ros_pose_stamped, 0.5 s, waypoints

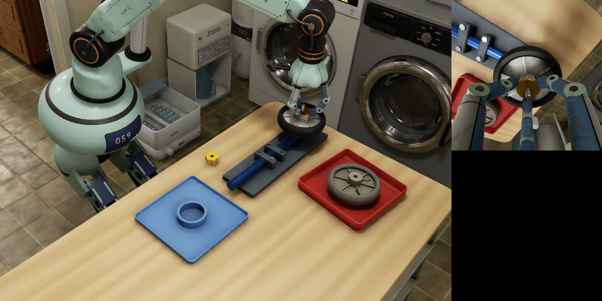R 553 175 114, 0 0 -100, 4 100 0, 33, tips 0 -23 146, 23 13 146, -21 13 146. Camera 1061 -766 861, -48 59 -65, 77 64 3
pose: {position: {x: 0.5533, y: 0.1754, z: 0.1137}, orientation: {x: 0.022, y: 1.000, z: 0.002, w: 0.002}}
gripper: {position: 0.0332}
thumb: {thumb_x: 0.0000, thumb_y: -0.0231, thumb_z: 0.1461}
index: {index_x: 0.0225, index_y: 0.0132, index_z: 0.1462}
middle: {middle_x: -0.0209, middle_y: 0.0131, middle_z: 0.1458}

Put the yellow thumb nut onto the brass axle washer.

pose: {position: {x: 0.5534, y: 0.1755, z: 0.1126}, orientation: {x: 0.022, y: 1.000, z: 0.002, w: 0.002}}
gripper: {position: 0.0476}
thumb: {thumb_x: 0.0000, thumb_y: -0.0316, thumb_z: 0.1460}
index: {index_x: 0.0285, index_y: 0.0160, index_z: 0.1462}
middle: {middle_x: -0.0273, middle_y: 0.0163, middle_z: 0.1458}
